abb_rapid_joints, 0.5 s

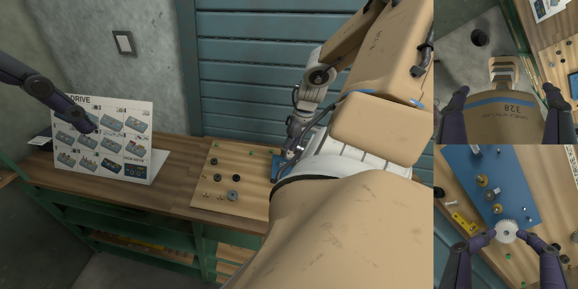R joints 6 135 -63 117 -25 21 22, 131 -607 108, 1 0 -100, 18 98 0, 34, tips 0 -25 146, 0 26 146. L joints 166 -19 -131 64 -2 93 -40, 280 -46 437, 0 0 -100, 0 -100 0, 126, tips 0 75 146, 0 -74 147. Torso joints 514. Base. Head -54 40. Camera 67 -73 543, 44 -62 -65, -81 -58 0
T_ROB_R: MoveAbsJ [6.1,135.2,-62.7,116.8,-24.8,21.2,21.7], vmax, fine, tool0;
T_ROB_R: g_MoveTo 33.8;
T_ROB_R: Set_thumb [0.0,-24.6,145.9];
T_ROB_R: Set_index [0.0,25.8,146.3];
T_ROB_L: MoveAbsJ [165.8,-18.5,-130.5,63.5,-1.6,92.7,-39.6], vmax, fine, tool0;
T_ROB_L: g_MoveTo 126.1;
T_ROB_L: Set_thumb [0.0,74.6,146.0];
T_ROB_L: Set_index [0.0,-74.0,146.6];
Set_torso [514.3];
Set_base [0.0,0.0,0.0];
Set_head [-54.3,40.1];

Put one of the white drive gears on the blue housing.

T_ROB_R: MoveAbsJ [9.1,135.3,-71.4,115.3,-22.4,21.7,16.2], vmax, fine, tool0;
T_ROB_R: g_MoveTo 19.1;
T_ROB_R: Set_thumb [0.0,-14.3,142.7];
T_ROB_R: Set_index [0.0,9.1,141.4];
T_ROB_L: MoveAbsJ [165.8,-18.5,-130.6,63.6,-1.6,92.6,-39.7], vmax, fine, tool0;
Set_base [0.0,-0.1,0.0];
